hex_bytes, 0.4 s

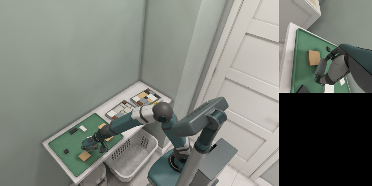R -245 1048 647, -5 98 21, -99 -2 -12, 35, tips 16 12 124, 15 81 125, 6 44 68. Base. Camera 1109, 4 65 76, 100 -7 0

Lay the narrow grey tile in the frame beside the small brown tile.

40757486D8267ECA4CC8F800800800800800800800800800800800800
